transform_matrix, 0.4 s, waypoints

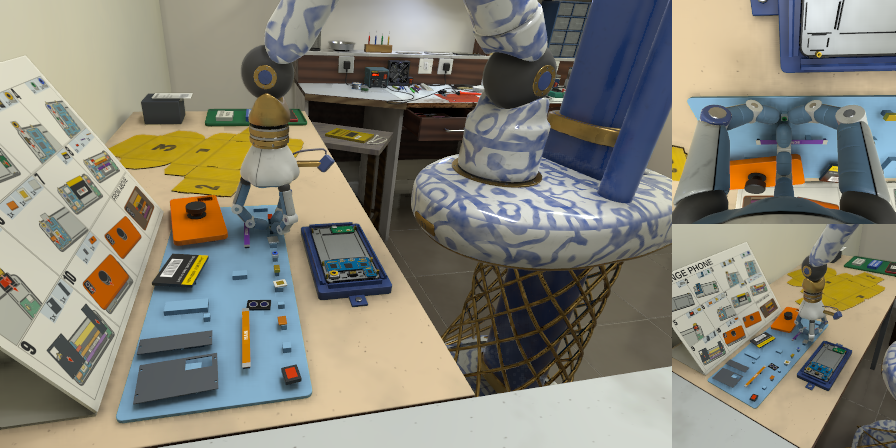R 474 -49 15, 0 0 -100, 65 76 0, 13, tips 0 -15 133, 12 7 133, -12 7 133. Base. Camera 616 563 360, -35 -81 -47, -93 37 5
matrix: -0.756 0.655 0.004 0.474 0.655 0.756 -0.005 -0.049 -0.006 -0.001 -1.000 0.015; gripper: 0.013; thumb: 0.000 -0.015 0.133; index: 0.012 0.007 0.133; middle: -0.012 0.007 0.133
base: 0.000 0.000 0.000

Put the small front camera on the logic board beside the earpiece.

matrix: -0.756 0.654 0.004 0.474 0.654 0.756 -0.004 -0.049 -0.006 0.000 -1.000 0.015; gripper: 0.001; thumb: 0.000 -0.008 0.133; index: 0.007 0.004 0.133; middle: -0.008 0.004 0.133
